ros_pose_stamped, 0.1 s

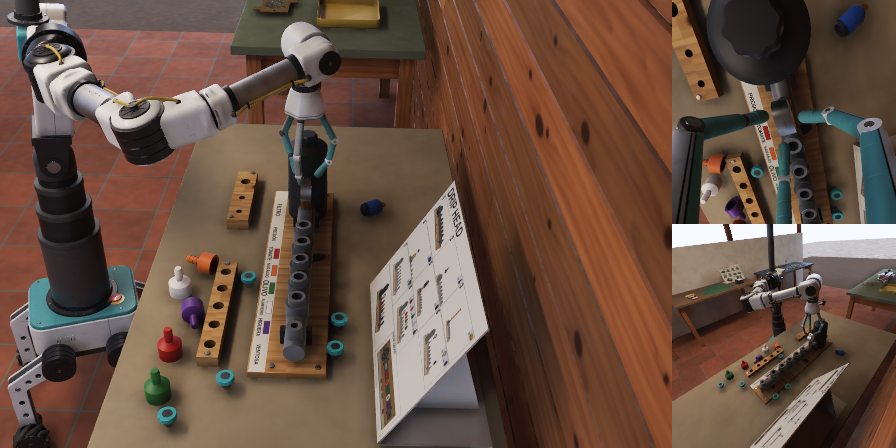R 532 -465 176, 0 -1 -100, 47 -88 0, 41, tips 0 -27 200, 23 13 199, -23 14 200. Base. Camera 132 -1836 1024, 27 78 -56, 95 -31 2
pose: {position: {x: 0.5325, y: -0.4650, z: 0.1761}, orientation: {x: 0.971, y: 0.241, z: -0.001, w: 0.002}}
gripper: {position: 0.0410}
thumb: {thumb_x: 0.0000, thumb_y: -0.0272, thumb_z: 0.1996}
index: {index_x: 0.0228, index_y: 0.0134, index_z: 0.1992}
middle: {middle_x: -0.0234, middle_y: 0.0138, middle_z: 0.1997}
base: {forward: 0.0000, left: 0.0000, turn_left: 0.000}

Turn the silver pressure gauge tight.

pose: {position: {x: 0.5336, y: -0.4647, z: 0.1755}, orientation: {x: 0.862, y: 0.507, z: -0.001, w: 0.002}}
thumb: {thumb_x: 0.0000, thumb_y: -0.0271, thumb_z: 0.1996}
index: {index_x: 0.0227, index_y: 0.0129, index_z: 0.1990}
middle: {middle_x: -0.0233, middle_y: 0.0138, middle_z: 0.1998}
base: {forward: 0.0000, left: 0.0001, turn_left: 0.000}
